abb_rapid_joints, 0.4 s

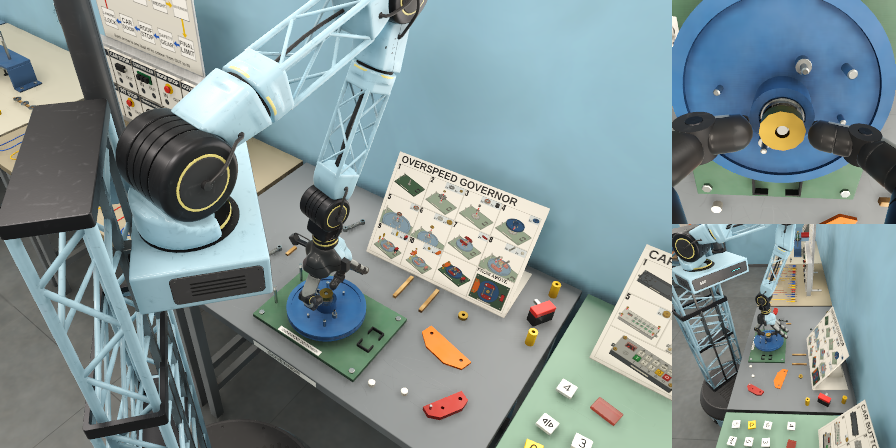R joints -33 68 3 137 8 -25 -13, 325 196 86, 0 0 -100, 77 64 0, 39, tips 0 -34 158, 30 121 160, 0 27 159, -30 119 162. Torso joints 812. Base. Camera 132 -741 1151, 17 73 -66, 97 -22 0
MoveAbsJ [-32.7,67.8,3.3,136.5,8.0,-24.6,-12.8], vmax, fine, tool0;
g_MoveTo 38.6;
Set_thumb [0.0,-34.5,157.7];
Set_index [30.3,121.1,160.2];
Set_middle [0.0,27.4,159.0];
Set_ring [-30.3,119.2,161.8];
Set_torso [811.6];
Set_base [0.0,0.0,0.0];

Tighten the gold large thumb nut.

MoveAbsJ [-32.7,68.6,3.4,136.1,7.9,-25.0,-12.8], vmax, fine, tool0;
g_MoveTo 39.6;
Set_thumb [0.0,-32.5,158.1];
Set_index [30.3,125.7,156.1];
Set_middle [0.0,30.0,160.1];
Set_ring [-30.3,122.1,158.9];
